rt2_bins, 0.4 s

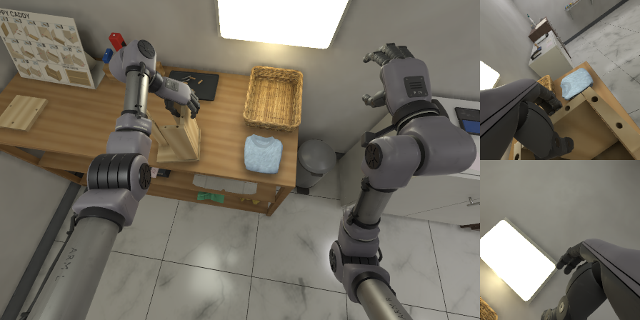R 582 -294 1251, 74 -4 -68, 68 9 73, 68, tips 15 5 124, 24 88 125, 5 89 125, -15 89 122, -37 88 109. L 662 191 1009, 0 -1 -100, -2 100 -1, 35, tips 15 -22 124, 23 -72 125, 5 -72 125, -13 -71 122, -33 -71 109. Base. Head 0 66. Camera 220 0 1609, 41 0 -91, 0 -100 0

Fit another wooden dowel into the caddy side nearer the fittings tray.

0 128 128 128 128 128 128 73 128 128 128 128 128 128 128 128 128 128 128 128 128 128 128 128 128 132 128 128 128 158 128 128 128 128 128 128 128 128 128 128 128 128 128 128 128 128 128 128 128 128
